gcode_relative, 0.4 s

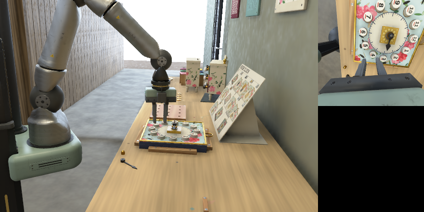R 405 -183 104, 0 -1 -100, 92 -40 0, 28. Base. Camera -126 -1064 453, 49 83 -28, 86 -51 3

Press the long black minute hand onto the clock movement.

G91 G1 X-94.3 Y-34.3 Z-13.9 A0.0 B0.1 C12.3 S27.8
